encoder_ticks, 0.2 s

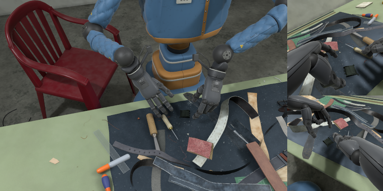R joints 9 39 -9 114 59 -74 29, 432 -230 59, -27 50 -82, 96 14 -23, 19, tips 61 98 79, 32 136 104, 6 132 117, -21 135 106. L joints 84 5 -108 81 44 -43 94, 537 -114 56, -11 -32 -94, -97 23 4, 45, tips 17 -5 124, 27 -88 125, 6 -44 75, -13 -40 67. Torso joints 332. Camera 1084 -437 813, -65 14 -75, 23 97 -2
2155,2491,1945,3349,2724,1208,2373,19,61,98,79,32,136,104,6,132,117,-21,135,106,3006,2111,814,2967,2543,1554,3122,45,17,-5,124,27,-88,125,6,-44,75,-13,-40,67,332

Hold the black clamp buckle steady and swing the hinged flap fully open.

2155,2491,1945,3349,2724,1207,2373,0,40,79,94,29,112,120,6,40,74,-13,36,80,3006,2110,814,2967,2544,1554,3122,45,17,-4,123,27,-87,125,6,-44,76,-13,-40,67,332
